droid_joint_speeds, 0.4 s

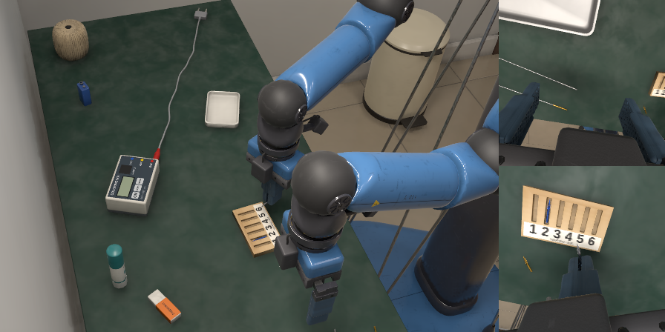R joints -34 8 85 0 -93 7, 415 14 55, 0 0 -100, 46 -89 0, 2. L joints 8 9 106 0 -115 -8, 470 271 176, 0 0 -100, 0 -100 0, 94. Torso joints 788. Camera 741 718 998, -24 -62 -75, -95 32 5

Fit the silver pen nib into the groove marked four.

[-0.02, 0.22, -0.33, 0.01, 0.10, 0.72, 0.96, 0.00, 0.00, 0.00, 0.00, 0.00, 0.00, 0.00, 0.000]
